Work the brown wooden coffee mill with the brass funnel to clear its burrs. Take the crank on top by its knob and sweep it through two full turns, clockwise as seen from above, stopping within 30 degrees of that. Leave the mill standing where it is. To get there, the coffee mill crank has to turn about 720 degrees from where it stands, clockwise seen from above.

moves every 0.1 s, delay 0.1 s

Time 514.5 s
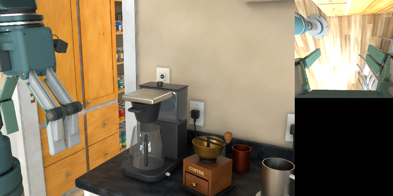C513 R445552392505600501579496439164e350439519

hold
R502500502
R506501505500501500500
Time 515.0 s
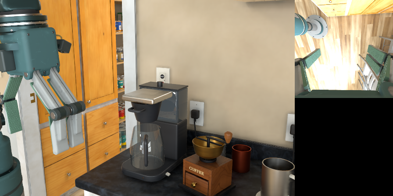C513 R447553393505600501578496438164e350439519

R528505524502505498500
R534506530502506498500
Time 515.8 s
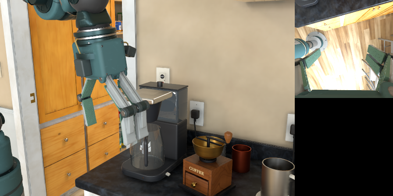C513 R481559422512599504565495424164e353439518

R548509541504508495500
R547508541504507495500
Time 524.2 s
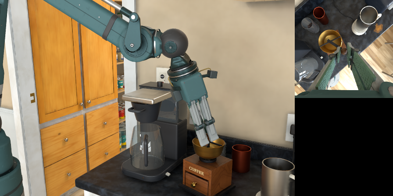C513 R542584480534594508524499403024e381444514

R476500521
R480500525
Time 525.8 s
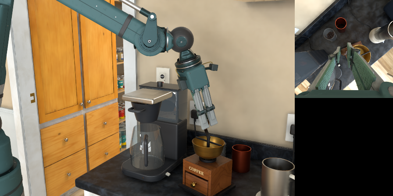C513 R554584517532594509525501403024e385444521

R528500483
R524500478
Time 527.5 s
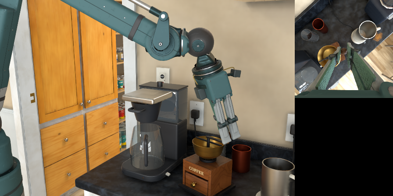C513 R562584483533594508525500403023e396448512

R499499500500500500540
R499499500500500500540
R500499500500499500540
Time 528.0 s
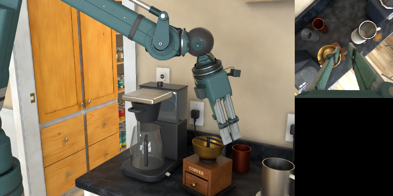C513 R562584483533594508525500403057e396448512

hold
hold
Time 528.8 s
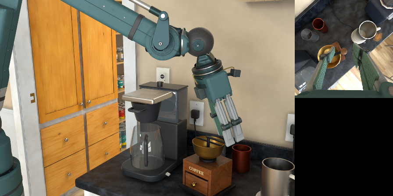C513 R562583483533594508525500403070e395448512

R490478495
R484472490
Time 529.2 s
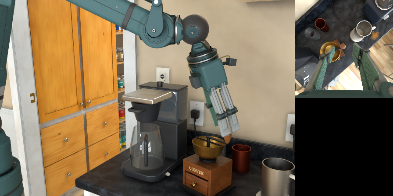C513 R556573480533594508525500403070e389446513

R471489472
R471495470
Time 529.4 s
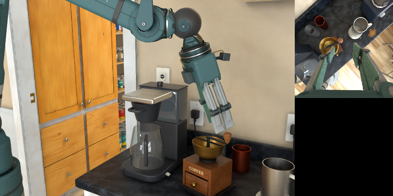C513 R550570474533594508525500403070e382444513

R475498474500500500500
R481499481
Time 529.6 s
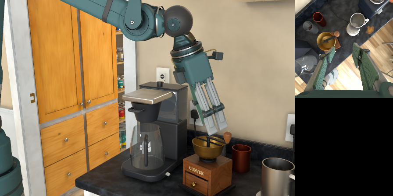C513 R544569468534594509525500403070e378443513

R489500489
R496501495
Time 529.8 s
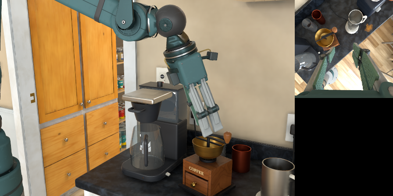C513 R540569465534593509525500403070e375442513

hold
hold
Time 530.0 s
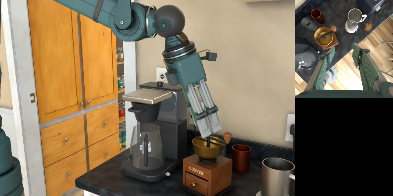C513 R539569464534594509525500403070e374442513

hold
hold
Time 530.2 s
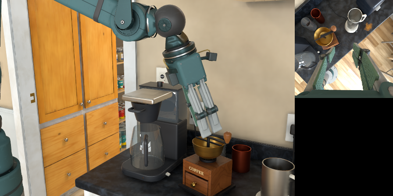C513 R539569464534594509525500403070e374442513

hold
hold
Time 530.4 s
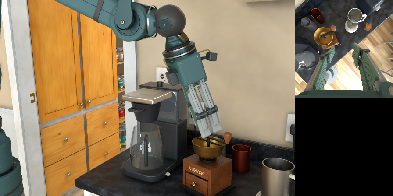C513 R539569464534594508525500403070e374442513

hold
hold
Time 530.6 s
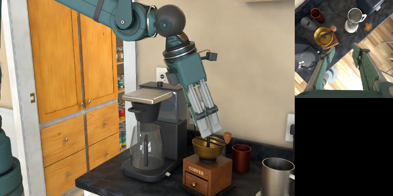C513 R539569464533594508525500403070e374442513

hold
hold
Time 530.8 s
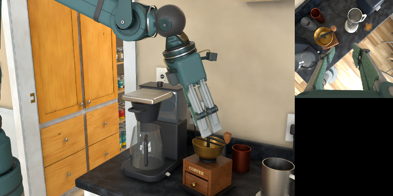C513 R539569464533594508525500403070e374442513

hold
hold
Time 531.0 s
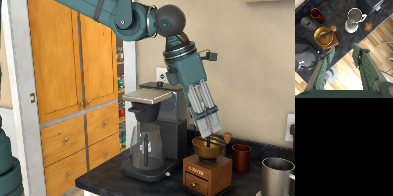C513 R539569464533594508525500403070e374442513

done
